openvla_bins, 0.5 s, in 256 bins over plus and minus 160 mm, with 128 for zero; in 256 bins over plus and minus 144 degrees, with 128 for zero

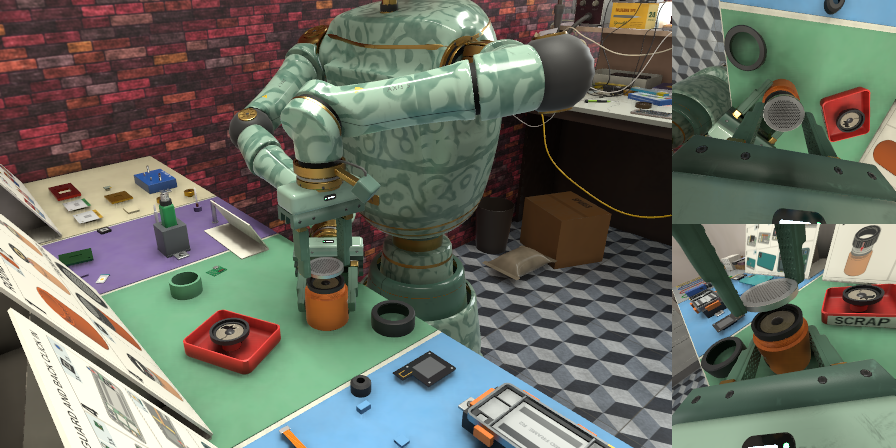R -14 116 812, -2 65 -76, -100 2 5, 63. L -17 54 776, 4 91 41, -85 24 -46, 54. Base. Camera 478, -3 -91 -42

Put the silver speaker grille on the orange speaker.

128 128 128 128 128 128 124 129 132 134 128 128 128 101 128 128 128
